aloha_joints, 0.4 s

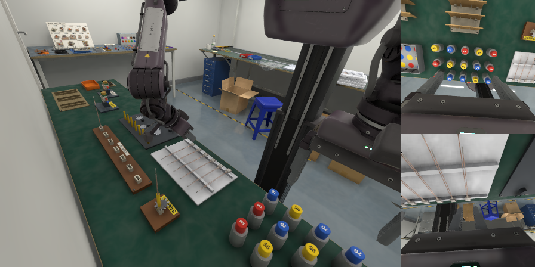R joints 74 24 -124 72 -74 27 -45, 325 -199 58, -64 -1 -77, 1 -100 0, 23. L joints 100 56 -116 117 -72 -3 149, 406 240 216, 0 0 -100, 0 -100 0, 110. Torso joints 874. Base. Camera 673 229 430, -57 -61 -54, -75 65 6
[1.742, 0.983, -2.020, 2.036, -1.252, -0.051, 2.594, 1.00, 1.293, 0.414, -2.163, 1.254, -1.296, 0.479, -0.788, 0.21, 0.874, 0.000, 0.000, 0.000]

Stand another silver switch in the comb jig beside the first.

[1.742, 0.983, -2.020, 2.036, -1.252, -0.052, 2.595, 1.00, 1.213, 0.328, -2.202, 1.085, -1.267, 0.518, -0.848, 0.21, 0.874, 0.000, 0.000, 0.000]
